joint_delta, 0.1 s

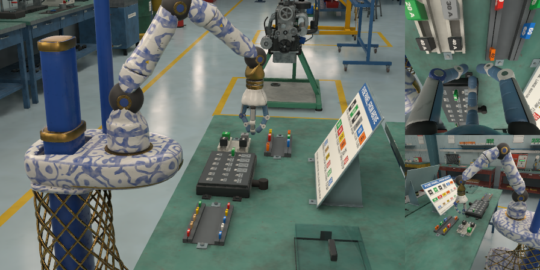R joints -10 24 17 108 -9 50 61, 457 175 94, 0 0 -100, 87 -50 0, 19, tips 0 -18 147, 15 8 146, -15 9 146. Torso joints 525. Base. Camera 630 -1707 705, -18 93 -32, 98 18 -1

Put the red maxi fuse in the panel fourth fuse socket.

R448556497419487522547501t500500500i501500500m499500500 B500500500
